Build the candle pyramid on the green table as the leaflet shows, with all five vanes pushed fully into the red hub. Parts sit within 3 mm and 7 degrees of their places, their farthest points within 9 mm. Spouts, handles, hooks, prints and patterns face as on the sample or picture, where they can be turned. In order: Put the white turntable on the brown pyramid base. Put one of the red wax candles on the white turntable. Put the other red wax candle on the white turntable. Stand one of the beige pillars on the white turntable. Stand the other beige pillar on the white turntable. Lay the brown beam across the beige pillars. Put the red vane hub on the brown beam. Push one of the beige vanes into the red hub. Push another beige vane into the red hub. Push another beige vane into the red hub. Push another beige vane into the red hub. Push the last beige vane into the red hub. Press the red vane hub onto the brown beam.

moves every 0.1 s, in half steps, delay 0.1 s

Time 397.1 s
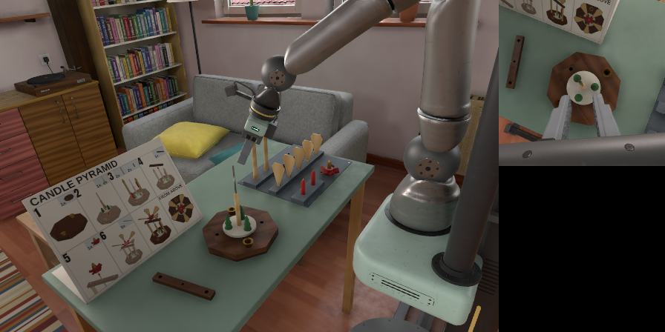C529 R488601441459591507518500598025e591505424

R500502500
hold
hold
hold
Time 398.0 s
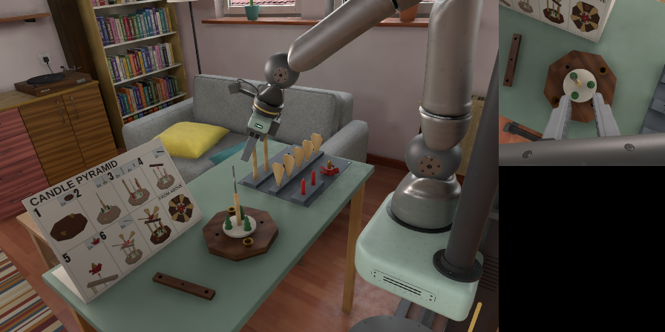C529 R491601445459591508518500598025e594505428

B500448499
B500442499
B500438500
B501436500
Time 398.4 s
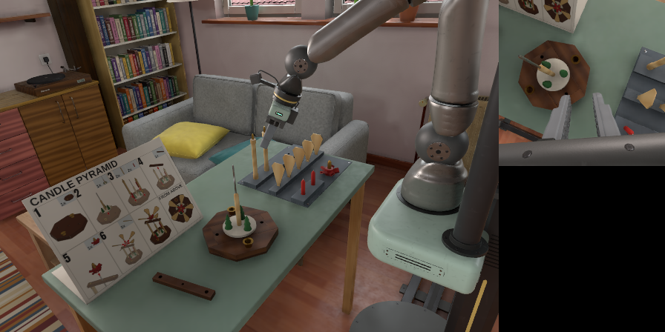C529 R505601463459591508518500598025e608505445

B501436500
B500438499
B500443499
B500449500
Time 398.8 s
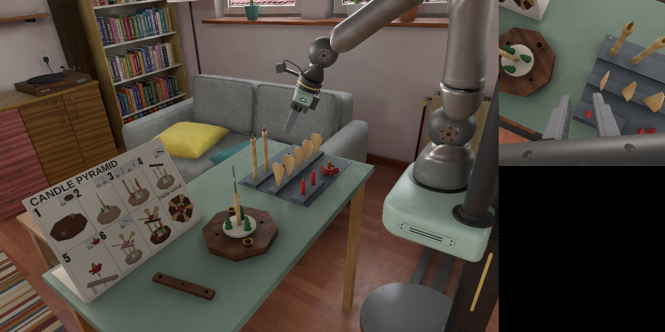C529 R522601485459591508518500598025e625505468

B500458500
B500467500
B500478500
B500490500
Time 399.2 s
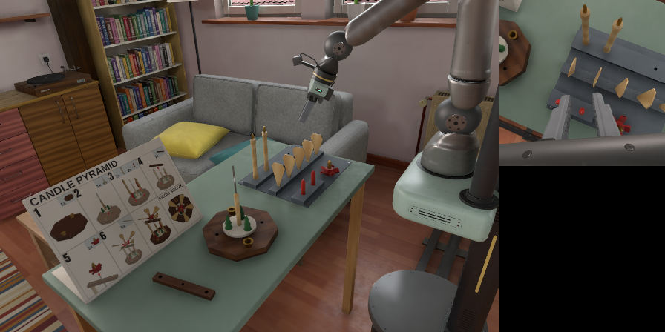C529 R534601501459591507518500598025e637505483

hold
hold
hold
hold
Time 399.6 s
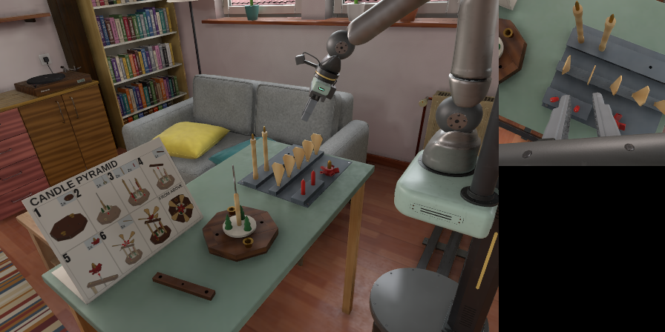C529 R535601503459591508518500598025e638505485

R500512494500498500516
R501526488500496500500
R502546476500492500500
R503566466500490502500
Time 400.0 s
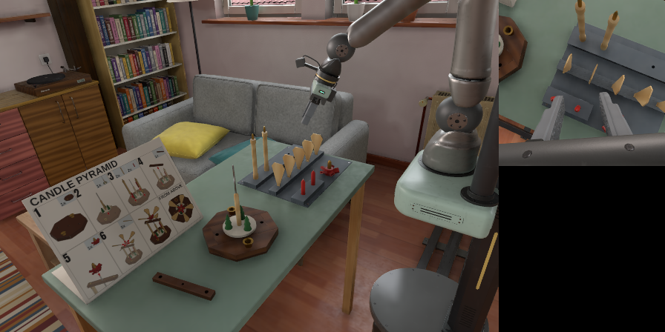C529 R535604501459591507517500599041e637505486

R503580460500488502500
R501584458500488502500
R502586456500486502500
R504586456500486502500
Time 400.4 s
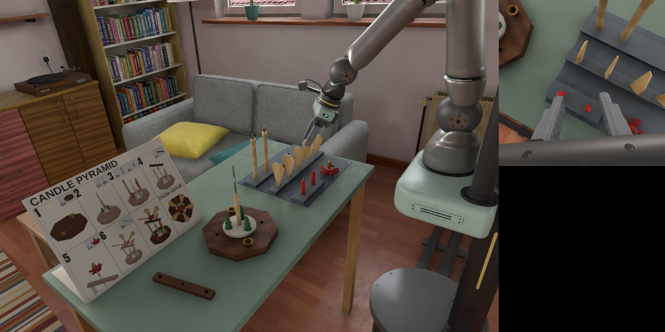C529 R536620493457590503508500600041e628506490

R503578460500488502500
R503566466500490500500
R502548476500492500500
R501528486
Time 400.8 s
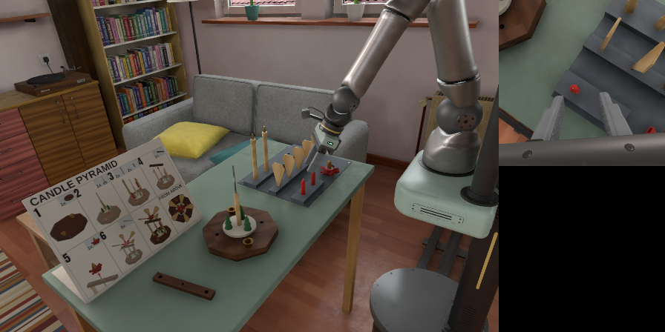C529 R536637485456590499499500600041e613510488

R502512494
hold
hold
hold
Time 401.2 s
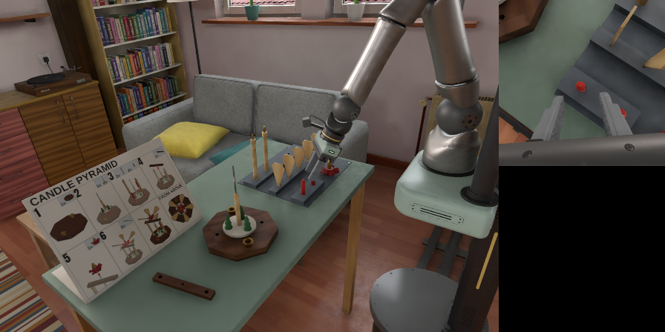C529 R537641483456590499497500600041e609511484

R494508500500498500500
R490518499
R482534499
R476546498
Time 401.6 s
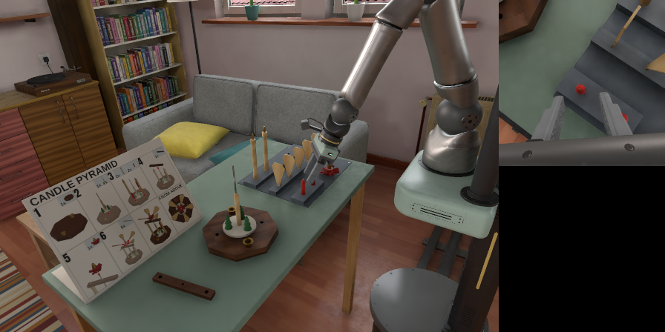C529 R535644483456590498496500600041e607512484

R474546498502500502500
R482536499
R488522497e473518482
R492514501e485510491
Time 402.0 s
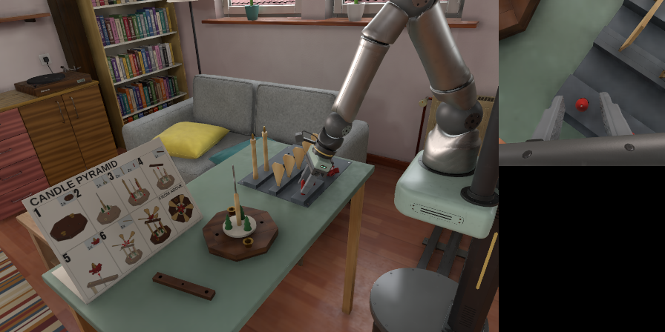C529 R531653482456590499496500600041e596518478

Re492506495
R500502500
hold
R500500500500500500467
hold
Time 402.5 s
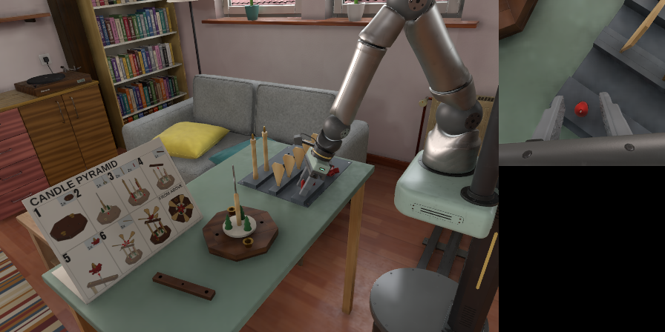C529 R530654482455590499496500600041e593520477

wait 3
R500500500500500500496
hold
hold
R500492500
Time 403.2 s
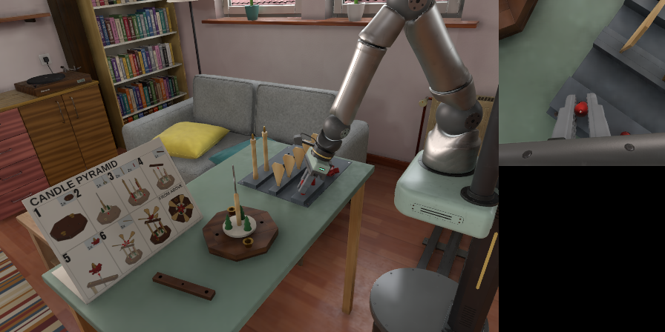C529 R530654482455589499496500600012e593520477

R500482500
R500470498
R496460494
R486458479500498500500
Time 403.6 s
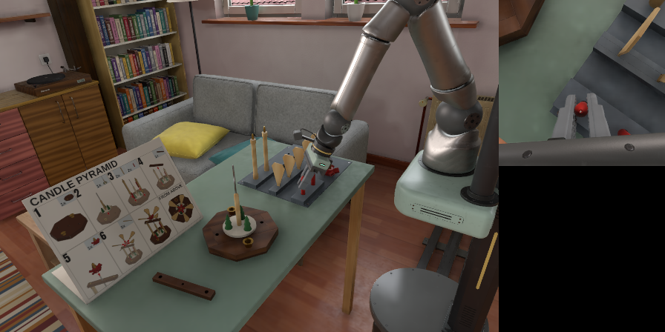C529 R530650482455589499496500600012e597517479

R471464462500496500500
R454472442500496500500
R446476427498496500500
R442480419498494500500
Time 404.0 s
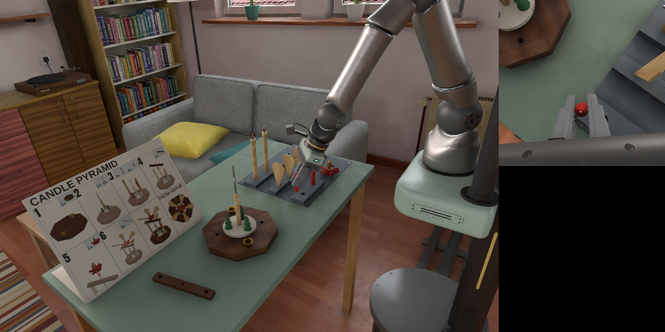C529 R522642472456590498494500600012e601515480

R440480419500494500500e473516486
R440480419500494500500
R440482421500494500500
R440482419500494500500
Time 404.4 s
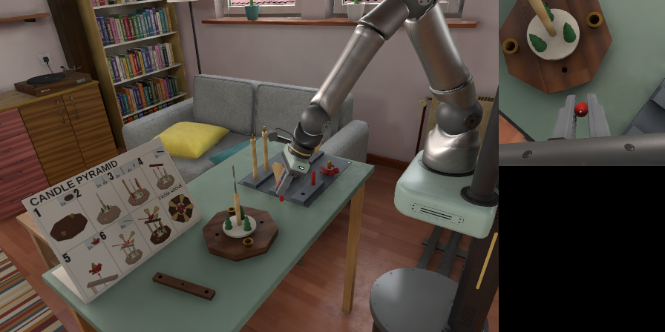C529 R509638454456590496490500599012e595519477

R442484419500494502500
R442494419500494502500
R442504421500496500500
R444516425500496500500
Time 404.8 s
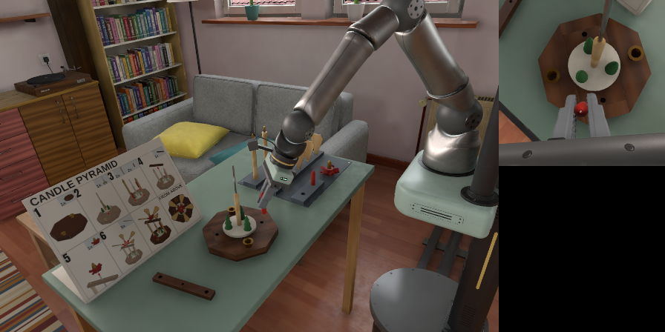C529 R496635436456590494485500599012e587525471

R451524434
R467530455500496502500
R484532477
R493524491
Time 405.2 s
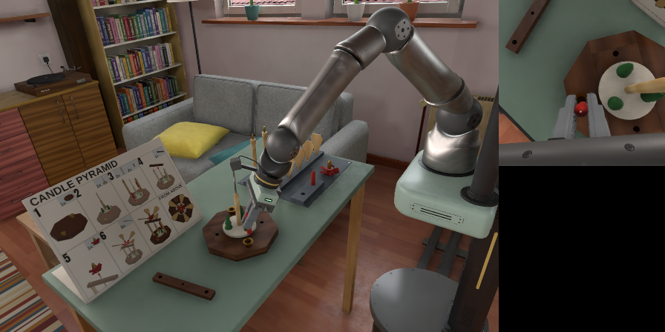C529 R487641424457590493483499599012e578535464

R498518498
hold
hold
hold
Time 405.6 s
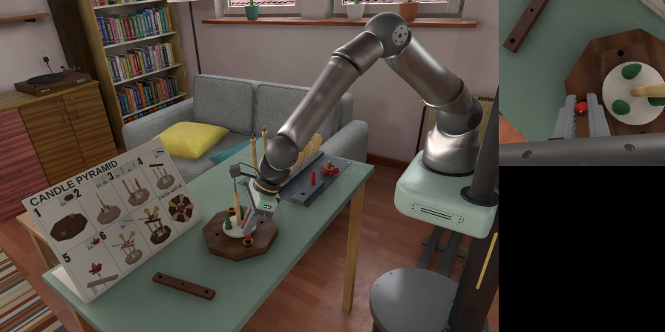C529 R486644424456590493483499598012e576537462

R498502500
R498506500498500500500
R498510502
R498514502
R498516500
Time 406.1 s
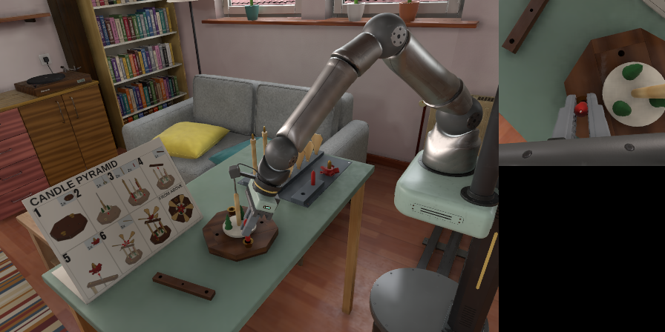C529 R486645424456590492483500598012e575538462

R500518498
R500518500
R500522500
R500522500
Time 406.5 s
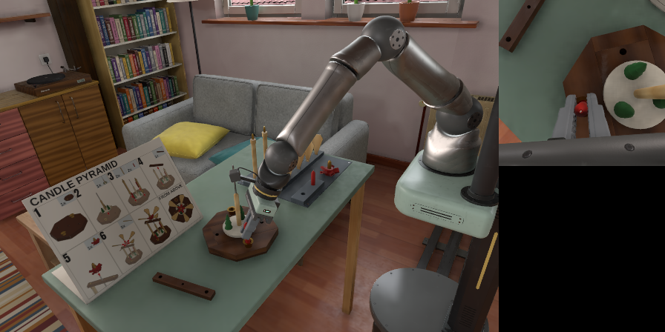C529 R486648424456589492483500599012e574539461

R500518500
hold
hold
R500504500
R500500500
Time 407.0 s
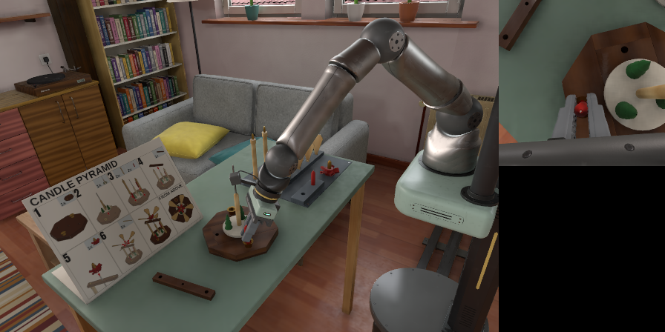C529 R486650424456589492483500599012e574540461

R500498500
hold
hold
R500498500500500500520
hold
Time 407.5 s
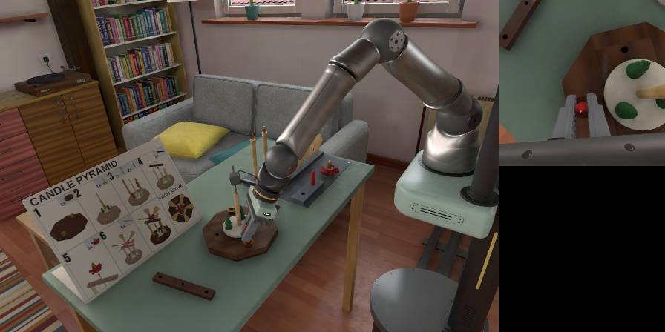C529 R486650424456590492483500599018e574540461

hold
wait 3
R506488502
R512474503
R524454506
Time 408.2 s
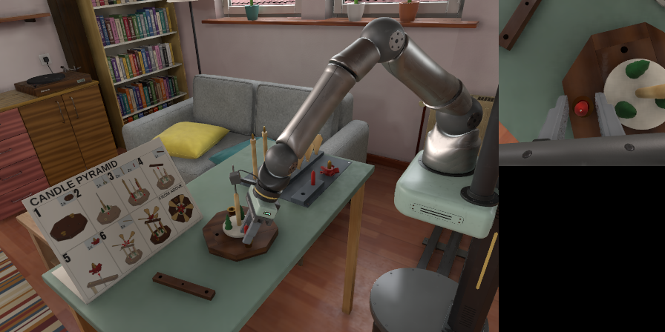C529 R486649424456590492483500599032e575539461

R533440511
R542444525500496500500
R549460544500492498500
R555480567500490498500
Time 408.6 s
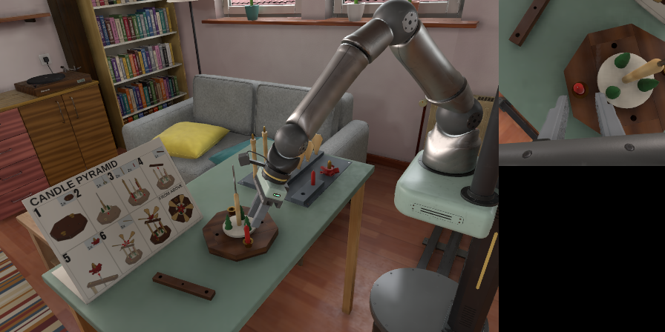C529 R493637427456589492482500598032e583530466

R560494579500486500510
R561500585500486500500
R561500587500486498500
R561500587500486498500
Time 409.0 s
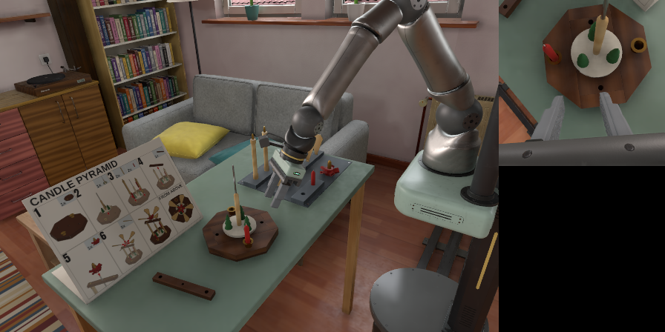C529 R506635443457589488472500596042e592521478

R561502587500486500500
R561502585500484500500
R561500585500484498500
R561500587500486498500
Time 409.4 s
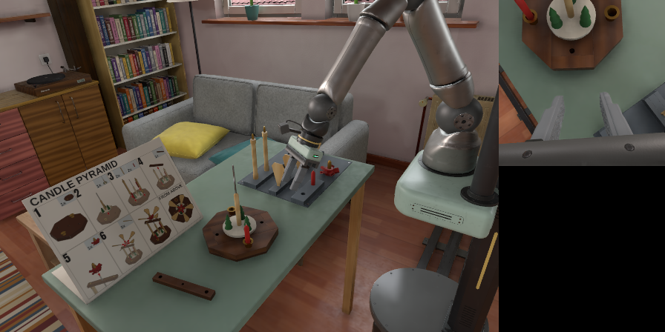C529 R520635462459590483462500592042e601515495

R561502587500486498500e552494574
R559510589500486500500
R557516585500486500500
R556522583500486498500
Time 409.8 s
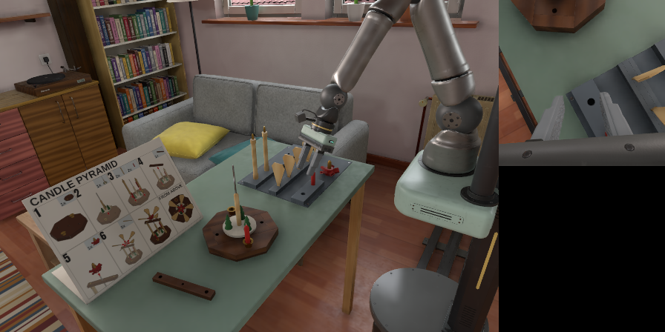C529 R534635481461590479452500588042e612514512

R550528572500488498500
R538524553500492500500
R523514534500494500500
R511506517
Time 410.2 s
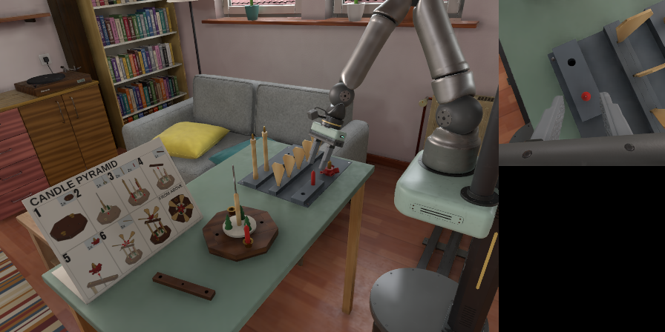C529 R544640496464590475444500583042e620518528

hold
hold
R496510498
R493520493
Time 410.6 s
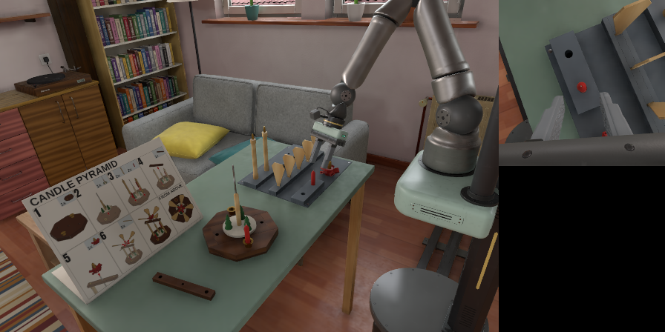C529 R546641498464590475443500582042e621519530

R485534489
R481544486
R481546486
R485538489
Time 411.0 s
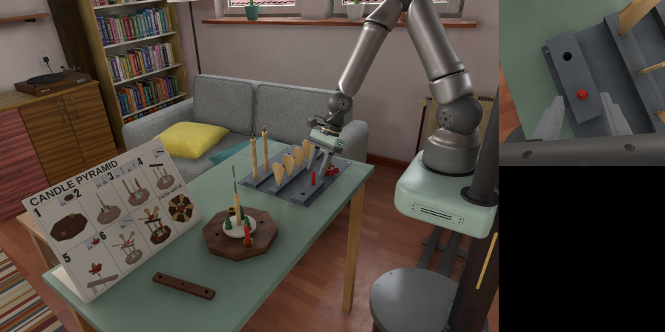C529 R543648496465590475443501582042e612521530

R491524493
R494514498
hold
hold
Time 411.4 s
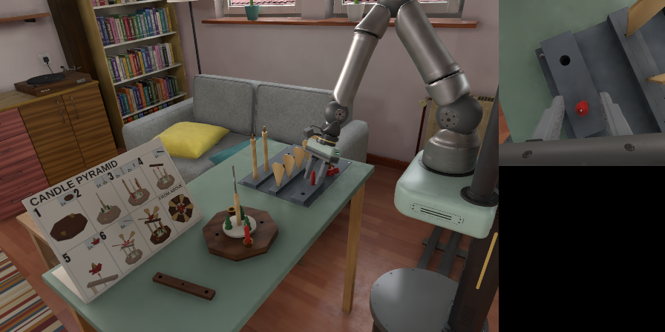C529 R540654494464590475443500582042e604524528

R500500498502500500467
hold
R500500500500500500500
hold
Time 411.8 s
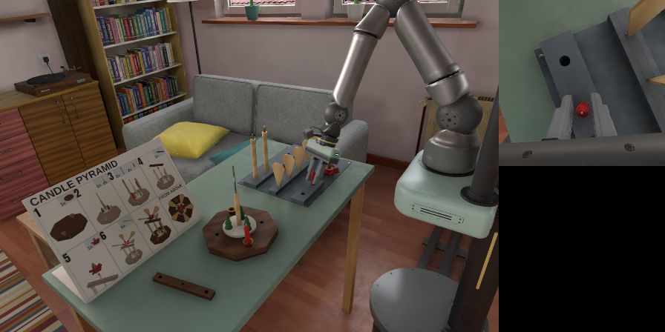C529 R540655494464590476443499582013e604524527

hold
R500500500500500500496
hold
hold
R500492500
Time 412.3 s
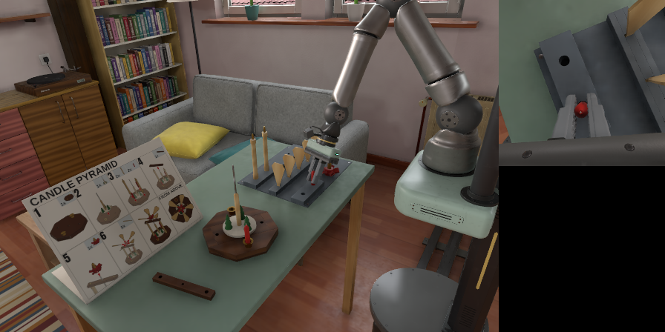C529 R540655494464590475443500582012e604524528

R500482500
R498470498
R494460496500502500500
R479460482500506500500
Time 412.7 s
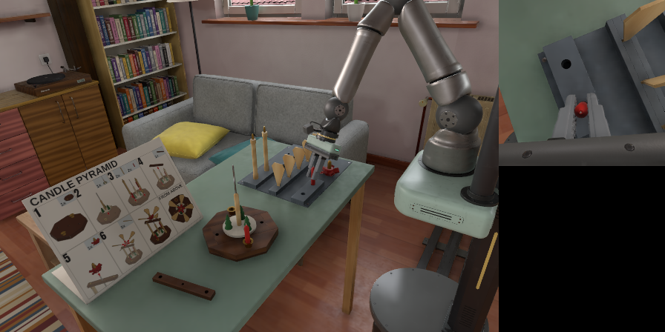C529 R540650494464590475443500582012e607522527

R460468469500508500500
R438480453500512500500
R426490442500516500500
R421492435500518500500
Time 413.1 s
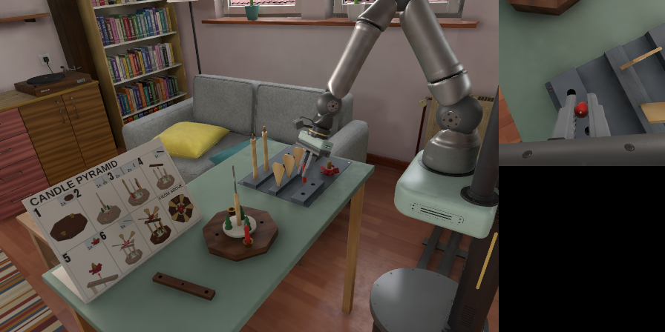C529 R530644486463590478450500586012e606519519

R417490439500518500500
R414492445500518502500
R412494449500518502500
R409492455500518500500
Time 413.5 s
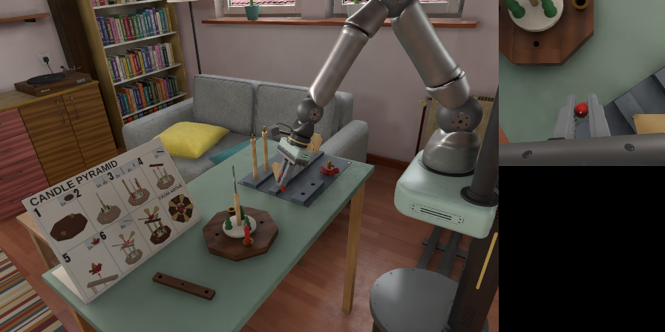C529 R511642473460590483462500592012e593521502

R407490460500518500500
R404492466502518502500
R404492470502518502500
R408494475500516500500
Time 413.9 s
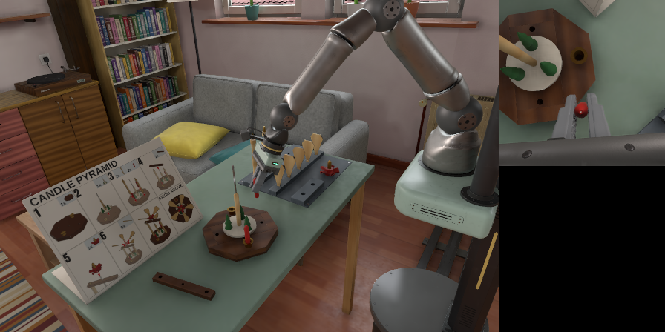C529 R490640465458590489475500597012e583527489

R418500477500514500500
R443512483500510502500
R469522489500506502500
R488520499
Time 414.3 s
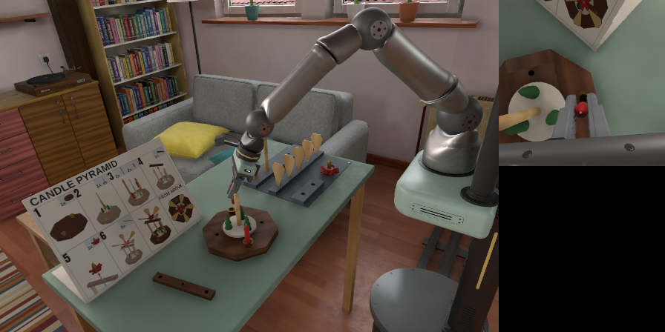C529 R475642460457590493484500599012e573536481

R498516500
R500508502
R500504502
hold
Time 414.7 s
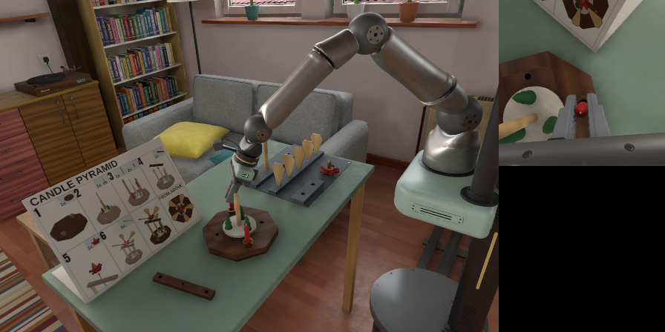C529 R474644460457590493485500599012e571539480

hold
R500502500
R498506500
R498510498
R498514498
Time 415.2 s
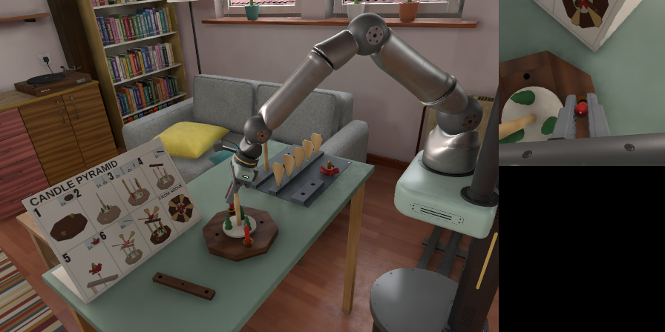C529 R474645460457590493485500599012e571539480

R498516500
R500516502
R500516500
R500524500
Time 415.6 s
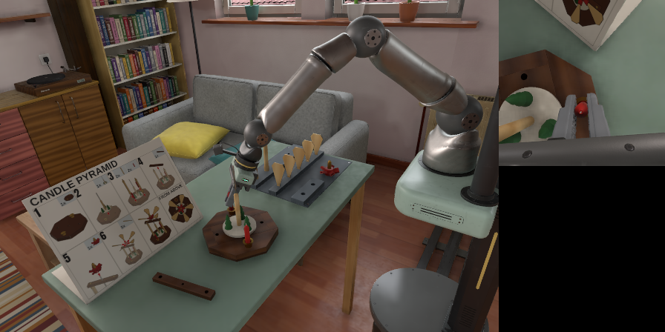C529 R473648460456590493485500599012e570540479

R500526500
R500524500
R500520500
hold
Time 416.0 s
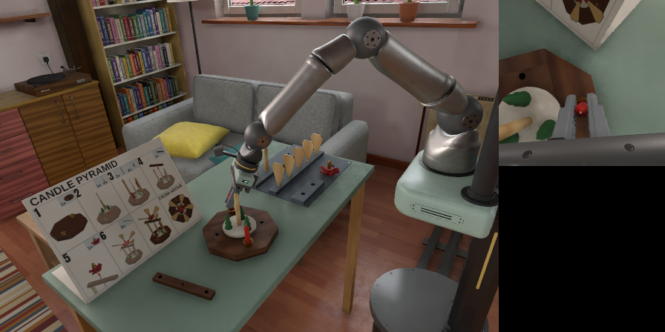C529 R473649460456590493485500599012e569541479

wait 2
R500518500
R500522500
R500526500
R500528500
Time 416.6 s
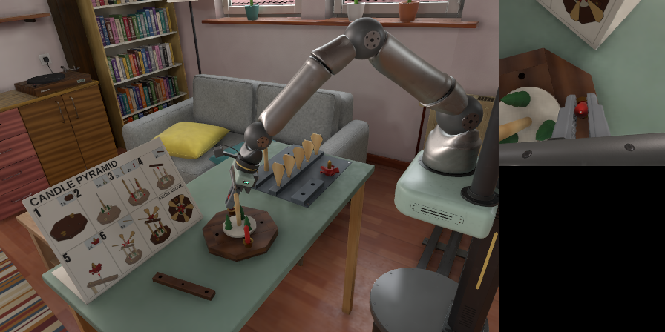C529 R473650460456590493485500599012e569542479

R500528500
R500528500
hold
hold
